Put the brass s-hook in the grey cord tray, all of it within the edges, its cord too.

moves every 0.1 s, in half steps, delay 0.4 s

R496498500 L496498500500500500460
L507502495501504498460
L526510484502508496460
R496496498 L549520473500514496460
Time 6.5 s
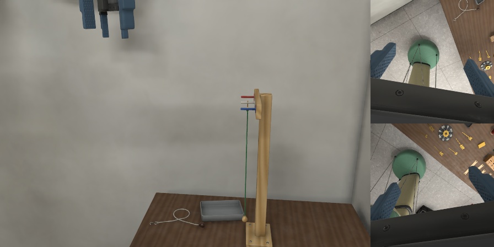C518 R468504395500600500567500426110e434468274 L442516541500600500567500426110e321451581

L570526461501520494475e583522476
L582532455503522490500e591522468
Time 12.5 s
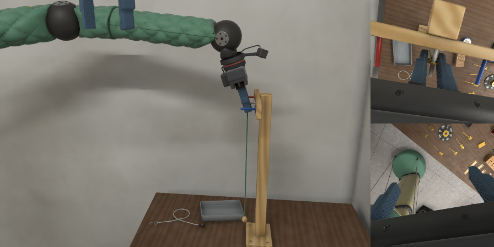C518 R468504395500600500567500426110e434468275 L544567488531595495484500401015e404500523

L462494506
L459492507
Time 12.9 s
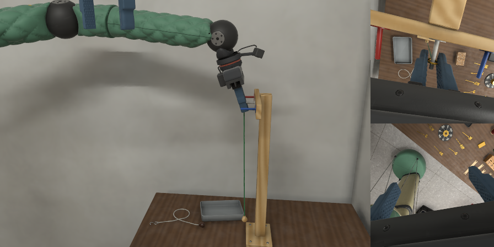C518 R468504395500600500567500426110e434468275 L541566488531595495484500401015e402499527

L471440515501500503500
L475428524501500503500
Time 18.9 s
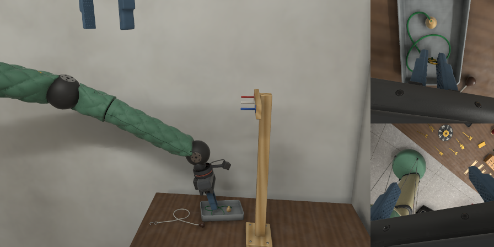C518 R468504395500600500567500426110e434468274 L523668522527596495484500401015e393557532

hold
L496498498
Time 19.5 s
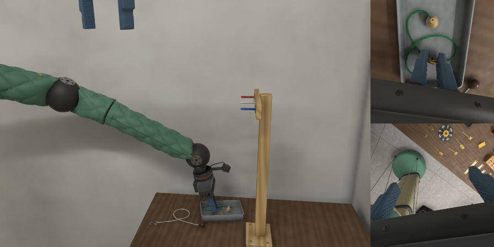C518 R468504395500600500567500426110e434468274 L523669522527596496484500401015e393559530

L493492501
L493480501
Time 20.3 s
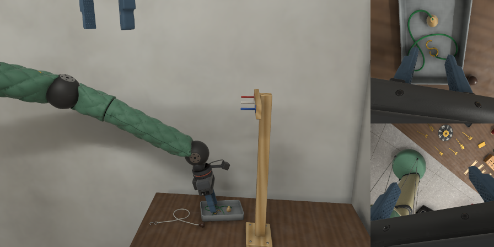C518 R468504395500600500567500426110e434468275 L522666522527596496484500401044e392557533

L466424506e485458531
L477456502
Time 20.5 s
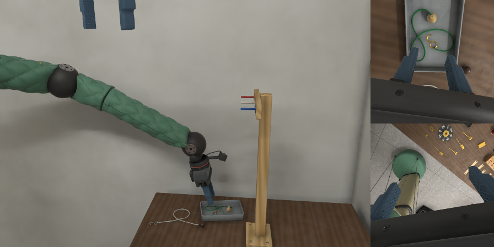C518 R468504395500600500567500426110e434468274 L519656522528596496484501401044e390549541

hold
L498496499
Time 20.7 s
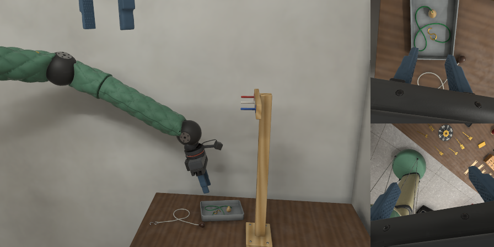C518 R468504395500600500567500426110e434468274 L516648523528596496484501401044e387540549

hold
hold
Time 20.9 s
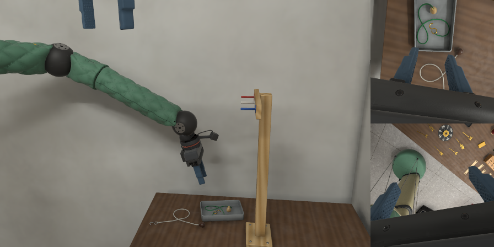C518 R468504395500600500567500426110e434468274 L512639524528596496484501401044e384533554

hold
hold
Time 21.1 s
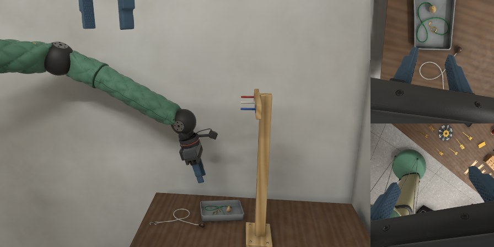C518 R468504395500600500567500426110e434468274 L512638523528596496484500401044e384532555

hold
hold
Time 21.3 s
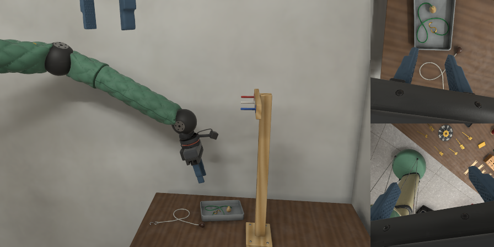C518 R468504395500600500567500426110e434468275 L512639523527596496484500401044e384532555

hold
hold
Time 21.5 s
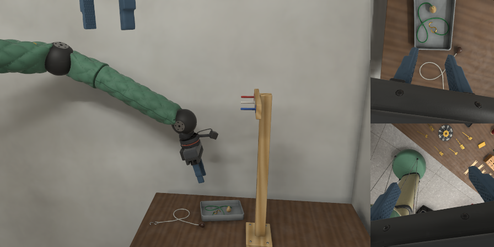C518 R468504395500600500567500426110e434468275 L512638523527596496484500401044e384532555

hold
L496496500
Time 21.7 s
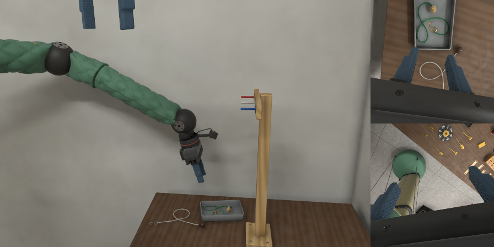C518 R468504395500600500567500426110e434468274 L512638523527596496484500401044e384532555

hold
hold
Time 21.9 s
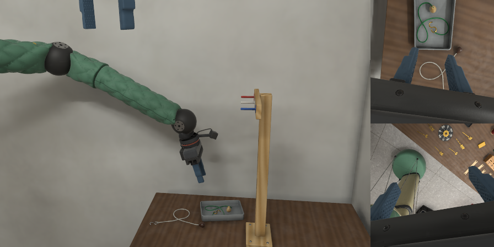C518 R468504395500600500567500426110e434468274 L512638523527596496484500401044e384532555

hold
hold
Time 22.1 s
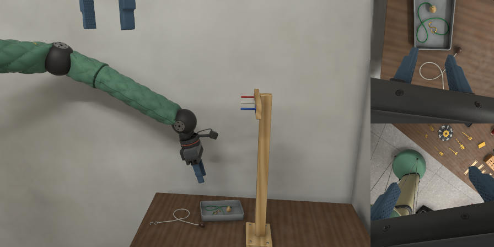C518 R468504395500600500567500426110e434468274 L512638523527596496484500401044e384532555

hold
hold
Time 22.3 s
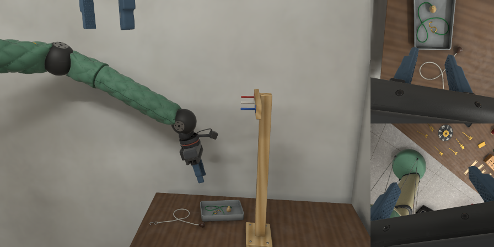C518 R468504395500600500567500426110e434468274 L512638523527596496484500401044e384532555

done
